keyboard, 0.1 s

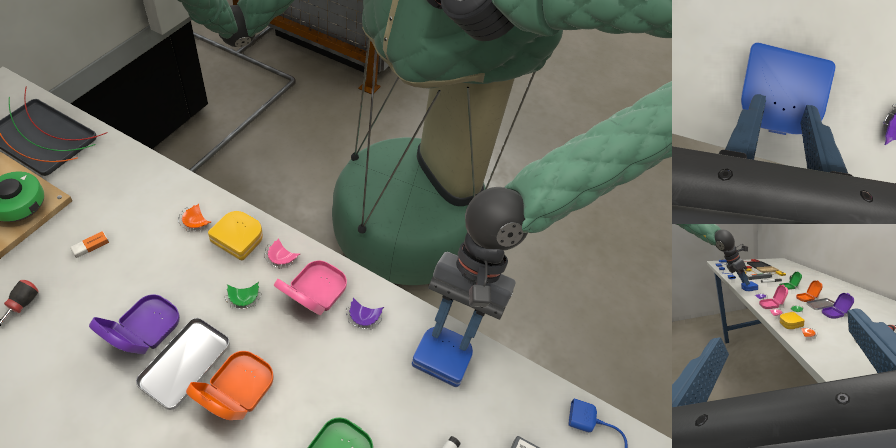R -323 622 1078, 41 7 -91, -86 -29 -41, 110. L 185 824 430, -20 90 -38, -88 0 47, 34. Camera 867, 1 79 62, 100 -1 0

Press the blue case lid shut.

L> x1
